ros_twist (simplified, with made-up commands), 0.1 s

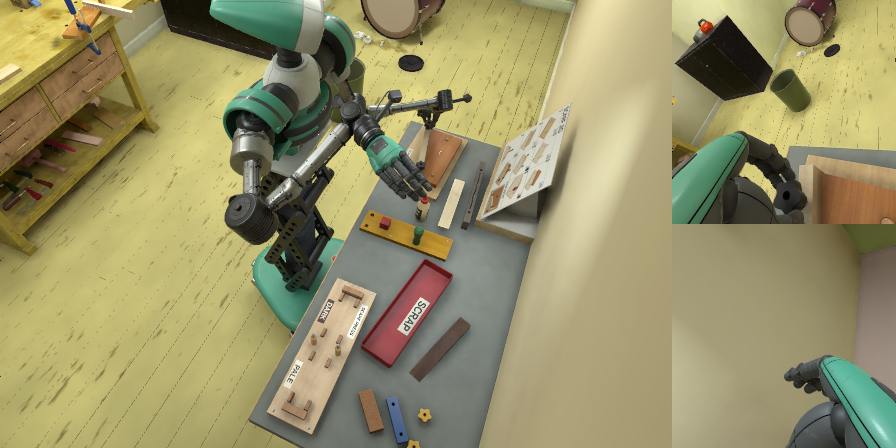R 479 -297 610, 81 -14 -57, 32 -71 63, 96, tips 15 -12 123, 21 106 124, 4 106 125, -13 107 122, -28 104 102. L 332 480 104, 0 1 -100, 65 -76 0, 28, tips 15 -25 125, 24 -68 126, 6 -68 125, -10 -42 56, -22 -41 51. Base. Camera 593 -984 1375, -25 54 -81, 91 42 0

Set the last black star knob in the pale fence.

right_twist: {linear: {x: 0.000, y: 0.000, z: 0.000}, angular: {x: 0.00, y: 0.00, z: 0.00}}
right_gripper: {position: 0.096}
right_thumb: {thumb_x: 0.000, thumb_y: 0.000, thumb_z: 0.000}
right_index: {index_x: 0.000, index_y: 0.000, index_z: 0.000}
right_middle: {middle_x: 0.000, middle_y: 0.000, middle_z: 0.000}
right_ring: {ring_x: 0.000, ring_y: 0.000, ring_z: 0.000}
right_little: {little_x: 0.000, little_y: 0.000, little_z: 0.000}
left_twist: {linear: {x: 0.002, y: -0.001, z: -0.007}, angular: {x: 0.00, y: 0.00, z: 0.00}}
left_gripper: {position: 0.013}
left_thumb: {thumb_x: 0.000, thumb_y: 0.000, thumb_z: 0.000}
left_index: {index_x: 0.000, index_y: 0.000, index_z: 0.000}
left_middle: {middle_x: 0.000, middle_y: 0.000, middle_z: 0.000}
left_ring: {ring_x: 0.000, ring_y: 0.000, ring_z: 0.000}
left_little: {little_x: 0.000, little_y: 0.000, little_z: 0.000}
cmd_vel: {linear: {x: 0.000, y: 0.000}, angular: {z: 0.00}}
